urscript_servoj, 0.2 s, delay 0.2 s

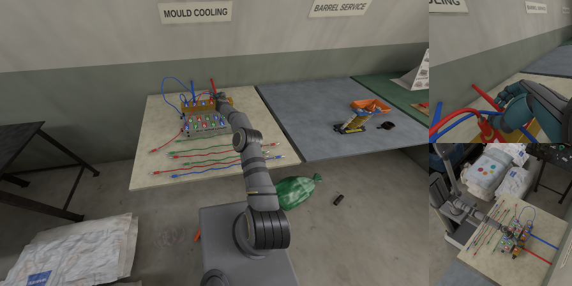R joints 7 72 24 39 80 -16 -25, 822 19 135, 75 47 -46, 53 -85 0, 23, tips 14 21 103, 20 56 105, 6 57 105. Torso joints 558. Base. Head -9 52. Camera 13 146 674, 62 -9 -78, -15 -99 0
servoj([0.1151, 1.2627, 0.4102, 0.6858, 1.3956, -0.2845, -0.4406])
rq_move(183)
set_thumb([0.014, 0.021, 0.103])
set_index([0.020, 0.056, 0.105])
set_middle([0.006, 0.057, 0.105])
set_torso([0.558])
set_base([0.000, 0.000, 0.0000])
set_head([-0.1489, 0.8991])

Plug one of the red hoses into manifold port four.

servoj([0.1597, 1.0645, 0.3959, 1.0273, 0.9299, -0.4050, 0.1497])
rq_move(173)
set_thumb([0.018, 0.019, 0.104])
set_base([0.000, 0.000, 0.0001])
